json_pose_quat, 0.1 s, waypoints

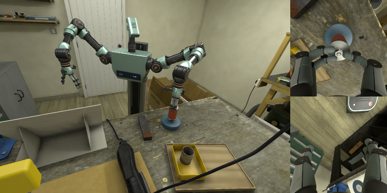R 411 -360 146, 0 0 -100, 0 100 0, 126, tips 0 -75 146, 12 74 147, -12 74 147. L 411 441 149, 0 0 -100, -100 8 0, 13, tips 0 18 129, 12 -15 130, -12 -10 130. Base. Camera 1130 444 636, -82 -23 -52, -30 95 6
{"right": {"position": [0.411, -0.360, 0.146], "rotation": [0.001, 0.000, -1.000, 0.000], "gripper": 0.126, "thumb": [0.000, -0.075, 0.146], "index": [0.012, 0.074, 0.147], "middle": [-0.012, 0.074, 0.147]}, "left": {"position": [0.411, 0.441, 0.149], "rotation": [0.000, -0.677, 0.736, 0.003], "gripper": 0.013, "thumb": [0.000, 0.018, 0.129], "index": [0.012, -0.015, 0.130], "middle": [-0.012, -0.010, 0.130]}, "base": [0.000, 0.000, 0.000]}

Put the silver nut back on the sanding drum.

{"right": {"position": [0.411, -0.361, 0.146]}, "left": {"position": [0.410, 0.440, 0.148], "rotation": [-0.001, -0.679, 0.734, 0.003], "gripper": 0.028, "thumb": [0.000, 0.023, 0.129], "index": [0.012, -0.020, 0.130], "middle": [-0.012, -0.024, 0.130]}}
